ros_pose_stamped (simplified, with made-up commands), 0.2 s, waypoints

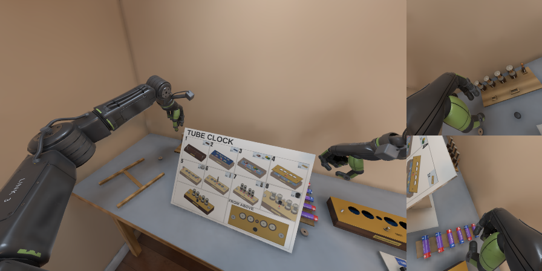R 537 -314 976, -1 -1 -100, 84 54 -2, 4, tips 17 33 106, 18 61 108, 7 44 74, -10 40 66, -22 39 59. L 677 264 1012, -1 -1 -100, -100 -5 1, 34, tips 15 -22 124, 24 -71 125, 6 -71 125, -10 -41 66, -21 -39 59. Base. Camera 113 25 1328, 83 18 -52, 21 -98 0
right_pose: {position: {x: 0.5371, y: -0.3145, z: 0.9765}, orientation: {x: -0.477, y: -0.879, z: 0.008, w: 0.003}}
right_gripper: {position: 0.0041}
right_thumb: {thumb_x: 0.0174, thumb_y: 0.0331, thumb_z: 0.1061}
right_index: {index_x: 0.0182, index_y: 0.0609, index_z: 0.1084}
right_middle: {middle_x: 0.0066, middle_y: 0.0436, middle_z: 0.0742}
right_ring: {ring_x: -0.0098, ring_y: 0.0403, ring_z: 0.0659}
right_little: {little_x: -0.0217, little_y: 0.0395, little_z: 0.0592}
left_pose: {position: {x: 0.6767, y: 0.2643, z: 1.0116}, orientation: {x: 0.724, y: -0.690, z: 0.001, w: 0.007}}
left_gripper: {position: 0.0339}
left_thumb: {thumb_x: 0.0149, thumb_y: -0.0223, thumb_z: 0.1244}
left_index: {index_x: 0.0236, index_y: -0.0714, index_z: 0.1254}
left_middle: {middle_x: 0.0062, middle_y: -0.0711, middle_z: 0.1252}
left_ring: {ring_x: -0.0101, ring_y: -0.0406, ring_z: 0.0657}
left_little: {little_x: -0.0211, little_y: -0.0393, little_z: 0.0595}
base: {forward: 0.0000, left: 0.0000, turn_left: 0.000}

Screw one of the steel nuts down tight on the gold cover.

right_pose: {position: {x: 0.5363, y: -0.3172, z: 0.9761}, orientation: {x: -0.477, y: -0.879, z: 0.006, w: 0.004}}
right_thumb: {thumb_x: 0.0174, thumb_y: 0.0330, thumb_z: 0.1057}
right_index: {index_x: 0.0182, index_y: 0.0607, index_z: 0.1084}
right_middle: {middle_x: 0.0066, middle_y: 0.0438, middle_z: 0.0737}
right_ring: {ring_x: -0.0098, ring_y: 0.0395, ring_z: 0.0653}
right_little: {little_x: -0.0215, little_y: 0.0395, little_z: 0.0591}
left_pose: {position: {x: 0.6759, y: 0.2613, z: 1.0128}, orientation: {x: 0.724, y: -0.690, z: 0.000, w: 0.005}}
left_gripper: {position: 0.0338}
left_thumb: {thumb_x: 0.0152, thumb_y: -0.0227, thumb_z: 0.1244}
left_index: {index_x: 0.0236, index_y: -0.0709, index_z: 0.1253}
left_middle: {middle_x: 0.0062, middle_y: -0.0713, middle_z: 0.1252}
left_little: {little_x: -0.0214, little_y: -0.0393, little_z: 0.0593}
base: {forward: 0.0030, left: 0.0171, turn_left: 0.024}
